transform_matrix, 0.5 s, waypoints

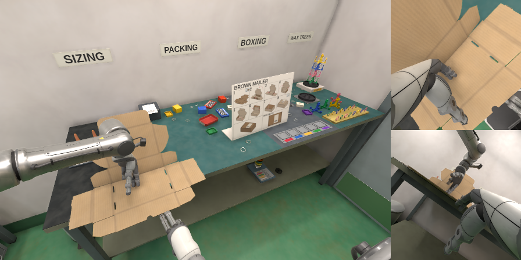R 429 -62 779, 70 9 -71, 70 10 70, 102, tips 9 -10 133, 26 112 135, 7 104 137, -11 43 71. L 596 26 873, -63 11 -77, -76 13 64, 101, tips 9 10 133, 24 -106 137, 6 -108 136, -11 -44 72. Base. Head -23 37. Camera 128 -35 1447, 74 -31 -60, -39 -92 0
right matrix: -0.136 0.705 0.696 0.429 0.991 0.098 0.095 -0.062 -0.001 0.703 -0.711 0.779; gripper: 0.102; thumb: 0.009 -0.010 0.133; index: 0.026 0.112 0.135; middle: 0.007 0.104 0.137; ring: -0.011 0.043 0.071
left matrix: -0.169 -0.759 -0.628 0.596 -0.986 0.131 0.106 0.026 0.002 0.637 -0.771 0.873; gripper: 0.101; thumb: 0.009 0.010 0.133; index: 0.024 -0.106 0.137; middle: 0.006 -0.108 0.136; ring: -0.011 -0.044 0.072
base: 0.000 0.000 0.000
head: -0.396 0.645

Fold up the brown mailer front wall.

right matrix: -0.136 0.812 0.568 0.464 0.991 0.112 0.076 -0.064 -0.002 0.573 -0.819 0.842; gripper: 0.104; index: 0.026 0.113 0.135; middle: 0.006 0.121 0.134; ring: -0.011 0.043 0.072
left matrix: -0.177 -0.730 -0.660 0.591 -0.984 0.131 0.118 0.029 0.000 0.670 -0.742 0.859; gripper: 0.104; index: 0.026 -0.120 0.132; middle: 0.007 -0.119 0.135
base: 0.000 0.000 0.001
